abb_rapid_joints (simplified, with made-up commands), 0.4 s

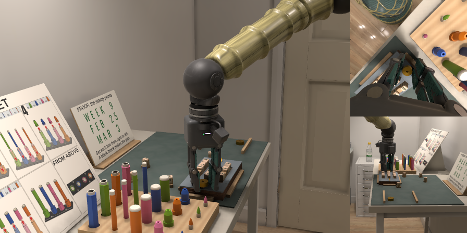R joints 105 8 70 111 -81 -68 -60, 538 192 830, 0 0 -100, 35 94 0, 29. Torso joints 560. Camera -220 688 1236, 84 -47 -27, -49 -87 -3
MoveAbsJ [105.3,7.5,70.2,111.1,-81.4,-68.4,-60.0], v10, fine, tool0;
g_MoveTo 28.9;
Set_torso [559.8];

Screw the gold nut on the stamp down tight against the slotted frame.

MoveAbsJ [103.4,9.5,71.9,112.2,-83.2,-70.6,-107.3], v30, fine, tool0;
